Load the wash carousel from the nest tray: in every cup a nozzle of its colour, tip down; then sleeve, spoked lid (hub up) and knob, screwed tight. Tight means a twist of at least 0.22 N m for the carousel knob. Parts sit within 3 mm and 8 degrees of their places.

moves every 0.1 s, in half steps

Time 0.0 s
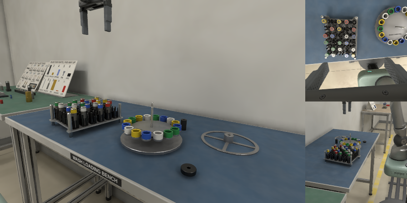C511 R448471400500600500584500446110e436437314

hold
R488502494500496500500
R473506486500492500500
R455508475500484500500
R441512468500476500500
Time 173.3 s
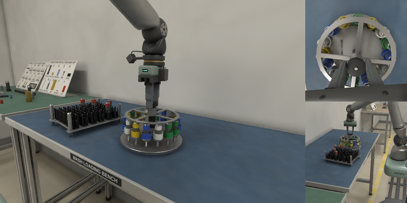C511 R500531379500600500550500586035e445438316

R500500500500600500500
R500500500500600500500
R500500500500600500500e486502509
R500500500500600500500
R500500500500600500500
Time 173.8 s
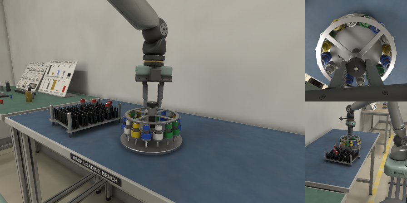C511 R500531379500600500600500508035e442439318

R500500500500600500500
R500500500500600500500
R500500500500600500500e484502512
R500500500500598500500
R500500500500598500500
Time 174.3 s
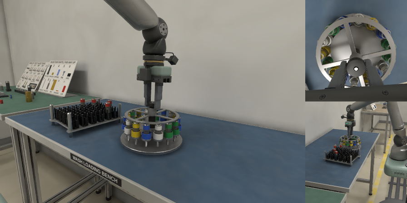C511 R500531379500600500570500428035e439439321

R500500500500600500500
R500500500500600500500e479506517
R500500500500600500500
R500500500500600500500
R500500500500600500500
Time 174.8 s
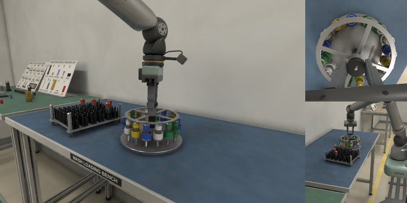C511 R500531379500600500471500404035e434441326

R500500500500596500500
R500500500500578500500e476514525
R500500500500556500500
R500500500500548500500
R500500500500548500500
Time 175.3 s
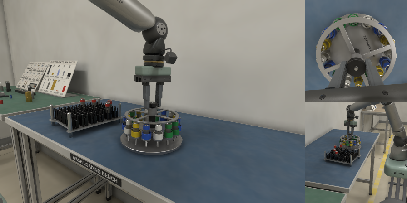C511 R500531379500600500416500445035e428444331

R500500500498546501500
R500500500498542501500
R500500500500526500500
hold
hold
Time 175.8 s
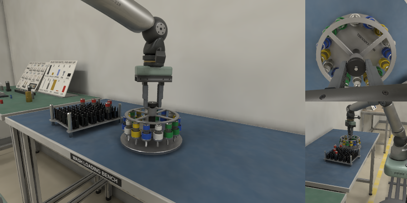C511 R500531379500600500404500472035e426446334

R500500500500514500500
R500500500500528500500
R500500500500534500500
R500500500500532500500
R500500500500518500500
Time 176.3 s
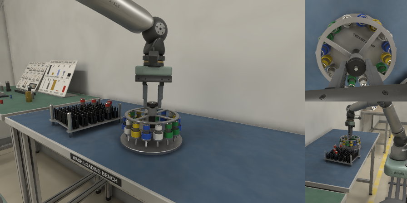C511 R500531379500600500400500495035e424448336

hold
hold
R500500500500514500500
R500500500500530500500
R500500500500534500500
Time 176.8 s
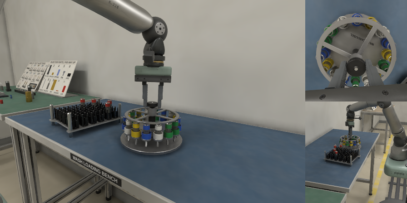C511 R500531379500600500400500509035e423449338

R500500500500530500500
R500500500500518500500
hold
hold
R500500500500500500510
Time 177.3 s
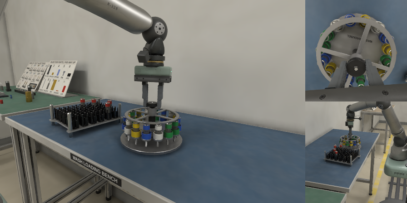C511 R500531379500600500403500523035e421450339

hold
hold
hold
R500500500500496500500
R500500500500466500500
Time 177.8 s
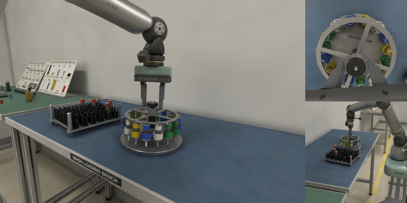C511 R500532379500600500402500522045e422450339

R500500500500436500500
R500500500500424500500e521482475
R500500500500420500500
R498500501500422500500
R500498500500428500500
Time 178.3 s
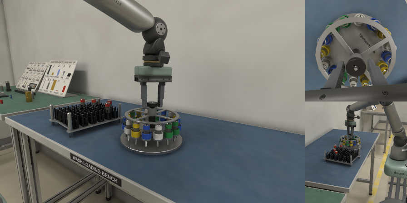C511 R500532379500600500411500454045e428445332

R500500500500456500500
R500500500500486500500
hold
R500500500500500500460
R500500500500500500460
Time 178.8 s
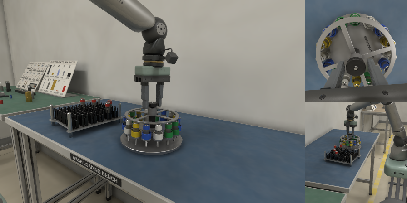C511 R499531379500600500422500437041e429444330

R500500500500500500460
hold
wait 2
R500500500500514500500
R500500500500530500500
R500500500500534500500
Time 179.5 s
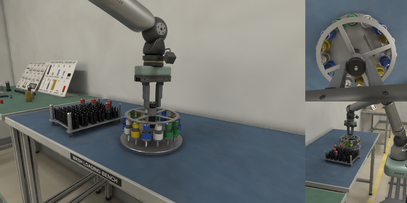C511 R500531379500600500416500446035e429444331

R500500500500530500500
R500500500500520500500
hold
hold
R500500500500514500500
